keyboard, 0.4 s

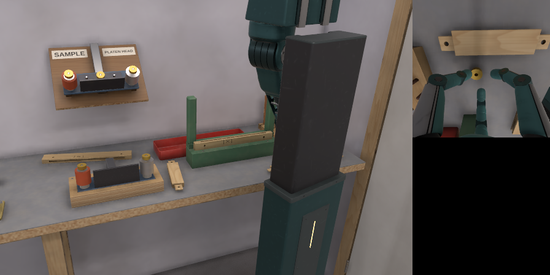R 495 694 1512, 0 100 0, -17 0 -99, 41, tips 0 -29 152, 25 15 153, -25 14 152. Base. Camera 745, 1 42 91, 100 -2 0

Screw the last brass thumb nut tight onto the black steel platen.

> a4 f17 w9 q1 x1
